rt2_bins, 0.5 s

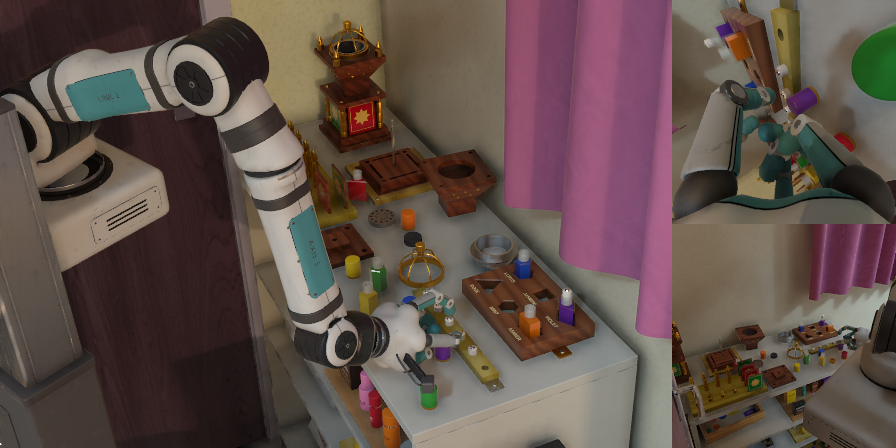R 373 -455 51, 86 -6 -50, -9 96 -27, 33, tips 0 -29 147, -21 7 88, -10 -14 112, -17 23 147, -39 -13 146. Base. Camera -594 -1286 1115, 57 61 -55, 69 -72 -8

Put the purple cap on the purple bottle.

0 128 128 106 128 128 128 198 128 128 128 128 128 128 128 128 128 128 128 128 128 128 128 128 128 128
